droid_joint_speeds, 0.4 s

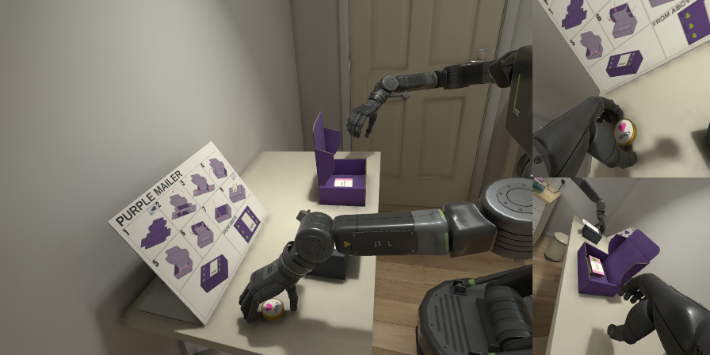R joints 59 66 -57 102 108 -43 -42, 502 -225 942, 22 27 -94, 46 82 34, 55, tips 14 12 125, 21 82 126, 4 82 126, -12 82 121, -27 84 109. L joints 68 53 -65 49 67 -48 15, 626 537 837, 0 0 -100, -96 -29 0, 72, tips 15 -4 125, 21 -90 126, 4 -90 125, -13 -90 121, -27 -92 108. Torso joints 274. Base. Camera 409 942 1382, 37 -81 -45, -93 -34 -14

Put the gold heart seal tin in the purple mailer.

[0.00, 0.00, 0.00, 0.00, 0.00, 0.00, 0.00, 0.42, 0.000, 0.000, 0.000, 0.000, 0.000, 0.000, 0.000, 0.000, 0.000, 0.000, 0.000, 0.000, 0.000, 0.000, 0.000, 0.00, 0.00, 0.00, 0.00, 0.00, 0.00, 0.00, 0.49, 0.000, -0.029, 0.000, 0.000, 0.028, 0.000, 0.000, 0.035, 0.000, 0.000, 0.033, 0.000, -0.001, 0.032, 0.002, 0.000, 0.000, 0.000, 0.000]
